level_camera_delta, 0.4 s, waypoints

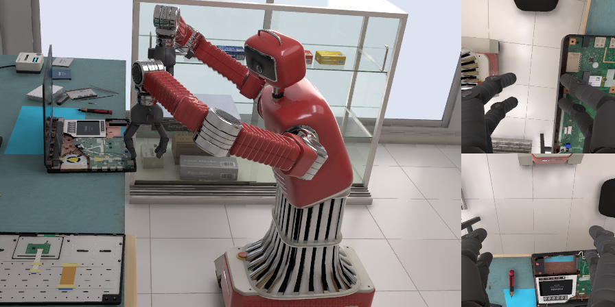R -150 699 1800, 0 100 0, 15 0 -99, 126, tips 18 -74 147, 18 74 147, -18 74 147, -18 -74 147. L -170 803 1554, 2 99 -12, -98 -1 -22, 56, tips 18 36 147, 18 -36 147, -18 -36 147, -18 37 147. Camera 831, 4 45 89, 100 -10 0

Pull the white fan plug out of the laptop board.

R499500500500500500500r500500500 L512502503500501499501t500500500i500500500m500500500r500499500
